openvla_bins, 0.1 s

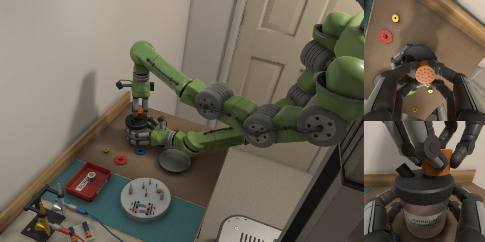R -191 29 1213, -92 -23 32, 39 -52 76, 73, tips 19 -44 147, 18 45 146, -18 46 146, -18 -45 146. L -165 -35 1179, -12 79 60, -15 -61 78, 15, tips 24 14 145, 18 -17 145, -18 -11 145, -18 15 145. Base. Camera 828, 12 -79 -60

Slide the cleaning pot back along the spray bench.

128 128 128 128 128 128 117 128 128 128 128 127 128 128 128 128 128 128 128 128 128 128 129 124 125 32 127 129 128 128 126 128 128 126 128 128 130 128 128 128 128
